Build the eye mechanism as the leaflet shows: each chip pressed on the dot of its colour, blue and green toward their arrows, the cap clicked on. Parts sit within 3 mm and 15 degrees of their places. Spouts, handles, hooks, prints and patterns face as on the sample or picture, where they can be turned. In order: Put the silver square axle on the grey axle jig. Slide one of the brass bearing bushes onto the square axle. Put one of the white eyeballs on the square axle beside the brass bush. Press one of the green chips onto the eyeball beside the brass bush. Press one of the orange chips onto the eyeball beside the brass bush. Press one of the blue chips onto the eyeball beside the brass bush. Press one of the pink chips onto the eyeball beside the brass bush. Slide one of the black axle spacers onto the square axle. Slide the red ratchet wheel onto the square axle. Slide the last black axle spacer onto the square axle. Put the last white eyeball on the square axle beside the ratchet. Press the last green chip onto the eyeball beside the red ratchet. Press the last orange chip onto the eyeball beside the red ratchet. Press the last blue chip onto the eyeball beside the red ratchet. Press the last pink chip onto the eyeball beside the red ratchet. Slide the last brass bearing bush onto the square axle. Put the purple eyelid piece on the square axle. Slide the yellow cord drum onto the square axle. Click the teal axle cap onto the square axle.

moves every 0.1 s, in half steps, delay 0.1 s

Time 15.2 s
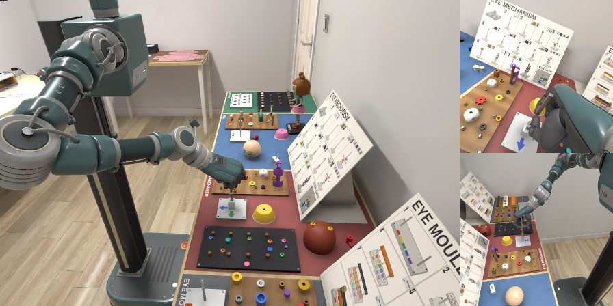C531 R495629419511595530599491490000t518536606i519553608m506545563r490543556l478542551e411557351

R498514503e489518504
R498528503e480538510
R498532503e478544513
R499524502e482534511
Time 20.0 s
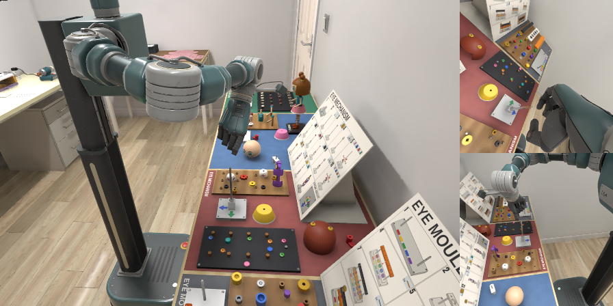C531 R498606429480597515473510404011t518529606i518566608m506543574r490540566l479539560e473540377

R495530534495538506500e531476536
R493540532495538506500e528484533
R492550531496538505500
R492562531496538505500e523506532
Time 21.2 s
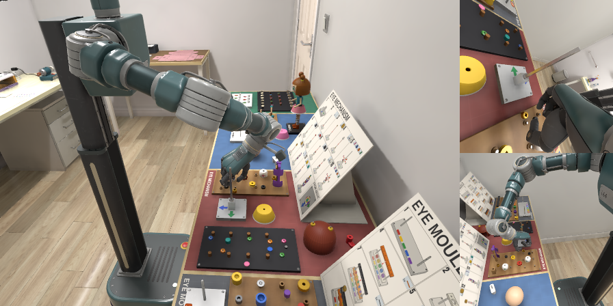C531 R496649441486596523416500446011t518529606i518566608m506543574r490540566l479539560e481558393

R499508502
hold
hold
R500506500
R498514499
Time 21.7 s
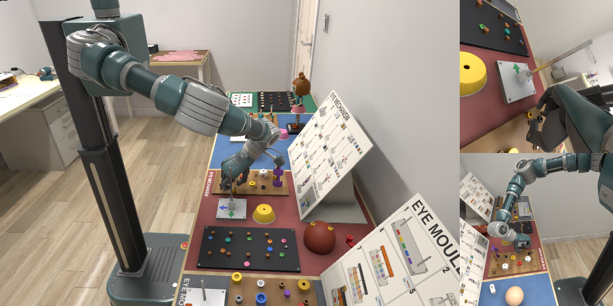C531 R496651441486596523415500447011t518529606i518566608m506543574r490540566l479539560e481559393

R498518499
R499518502
R499516502
R498510503
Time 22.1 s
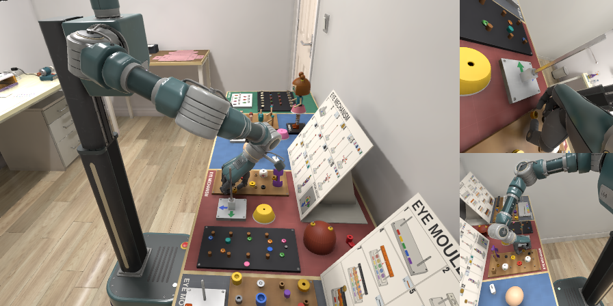C531 R496654441486596523415500447011t518529606i518566608m506543574r490540566l479539560e481561395

R499504502
hold
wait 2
Rt500505500i501495500
hold
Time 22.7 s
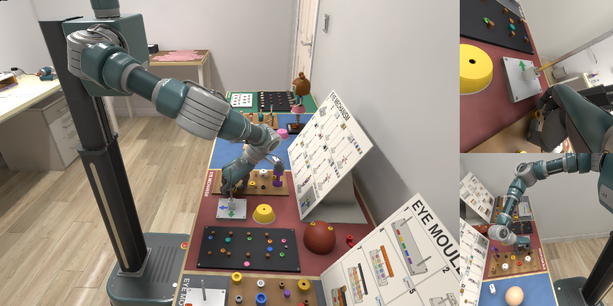C531 R496655441486596523415500447009t518530606i518565607m506543574r490540566l479539560e481562395

hold
Ri500496500
Ri500496500
R498500503t500497500i500499500
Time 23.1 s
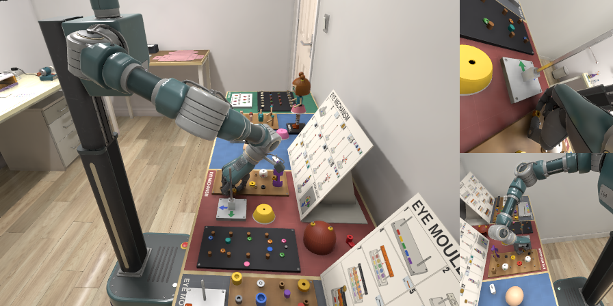C531 R496655441486596523415500447004t518533606i518561608m506543574r490540566l479539560e481562395

Rt500500499i500498499m500500499r500500498l500501499
Rt500503498i500497498m500500497r500500497l500500497
Rt500504498i500496498r500500497
R499502502t500502500i500498500m500500497r500500497l501500497
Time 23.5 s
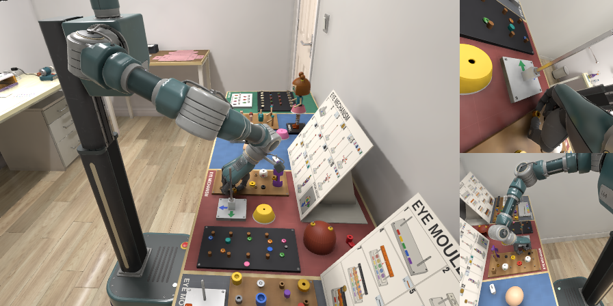C531 R496655441486596523415500447003t518533605i518559607m507543572r490540564l479539557e481562395

Rt500501500m500500497r500500497
Rm500500497l500501498
Ri500498500m500500497r500501498
Rt500502499i500497499l500501498
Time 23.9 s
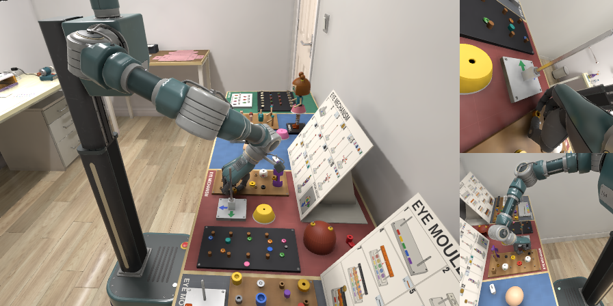C531 R496655441486596523415500447003t518534606i518559607m507543567r490541560l479540554e481562395

Rt500503499m500501498r500501498
Ri500496499m500501497r500501498l500501498
Rt501504499i501495499r499501498l500501498
Rm500501498r499501498
Rm500501498
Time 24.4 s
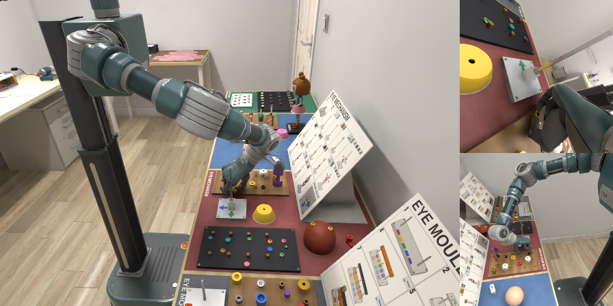C531 R496655441486596523415500447003t518533606i518559607m507545564r490542558l478541552e481562395

R499488502498498499500t500505498i501495498r500501498
R498466499496492499500
R496438495494484501500r500501499l500500499
R493416490493476502500t500503499i500496499
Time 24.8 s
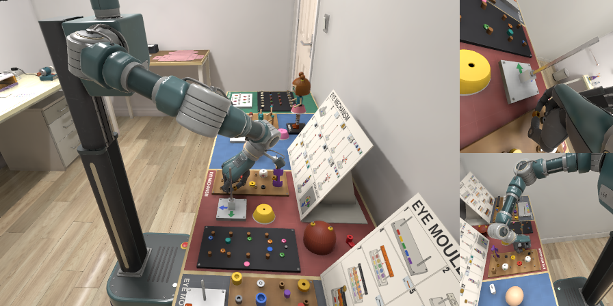C531 R496649440485597520418499442003t518534606i519559607m507545563r490543556l478541551e481558394

R489402484492470501500m500499501r500500501l500500501
R484398478493468502500t501504498i501496498
R482402471495466504500i501495497l501500500
R480406463498466503500t500505498m500501499r500500499
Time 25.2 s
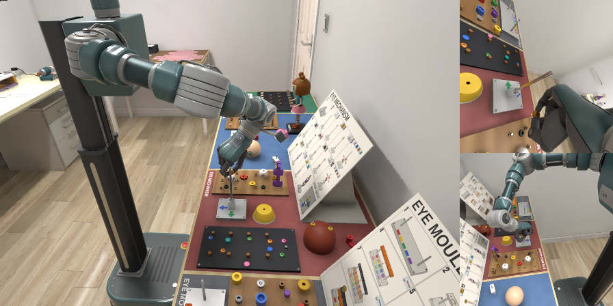C531 R493626434480597511436495423003t518534606i518559608m507544564r490543557l478542552e481545389

R482418457499466502500t500505498l500500499
R489434452502464501500r500501499
R499456452503464502500e483436480
R508478456506464502500e483446482
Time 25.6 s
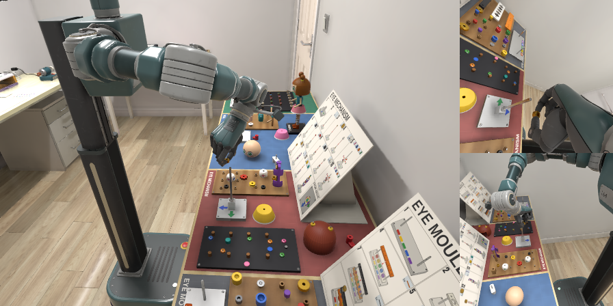C531 R491614424477597507455496411003t518534606i518559608m507545563r490543556l478542551e476533382

R512496467507470500500
R507508480507476500500
R504508491504484501500
hold
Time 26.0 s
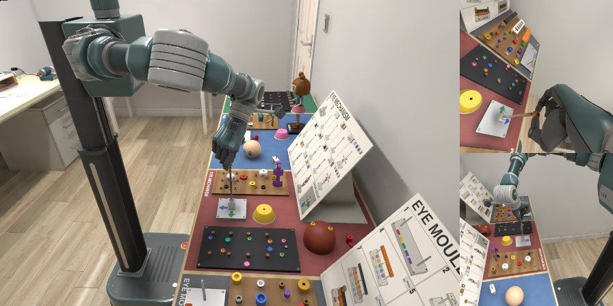C531 R493615419475597508472501404003t518534606i518559608m507545563r490543556l478542551e474530379

hold
hold
R499500502500506500500
R499504502500516500500
